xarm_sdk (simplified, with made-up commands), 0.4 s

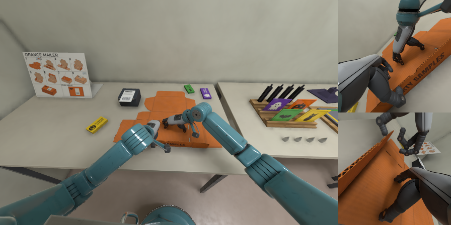R 531 8 15, 19 -1 -98, 20 98 3, 96, tips 14 -11 122, 21 100 126, 4 105 125. L 441 92 68, 9 0 -100, -100 2 -9, 32, tips 16 -14 108, 16 -78 107, 6 -44 74. Base. Head 5 47. Camera 163 6 538, 68 6 -73, 9 -100 0
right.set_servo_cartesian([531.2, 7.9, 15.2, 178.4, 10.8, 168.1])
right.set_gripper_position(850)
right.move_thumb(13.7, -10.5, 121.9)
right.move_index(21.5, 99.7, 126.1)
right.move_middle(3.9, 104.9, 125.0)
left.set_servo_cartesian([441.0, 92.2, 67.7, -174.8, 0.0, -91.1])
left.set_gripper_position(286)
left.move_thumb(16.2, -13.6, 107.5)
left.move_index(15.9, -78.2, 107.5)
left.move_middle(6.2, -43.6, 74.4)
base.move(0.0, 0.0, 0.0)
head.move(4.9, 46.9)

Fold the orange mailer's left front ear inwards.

right.set_servo_cartesian([525.5, 4.3, -6.0, 180.1, 9.8, 169.1])
right.set_gripper_position(737)
right.move_thumb(19.3, -7.2, 122.9)
right.move_index(25.5, 88.0, 127.7)
right.move_middle(3.8, 104.7, 125.0)
left.set_servo_cartesian([416.9, 111.6, 94.2, -174.8, 0.0, -103.4])
left.set_gripper_position(273)
left.move_thumb(16.2, -14.9, 107.5)
left.move_middle(6.2, -43.6, 74.6)
base.move(0.0, 0.2, 0.0)
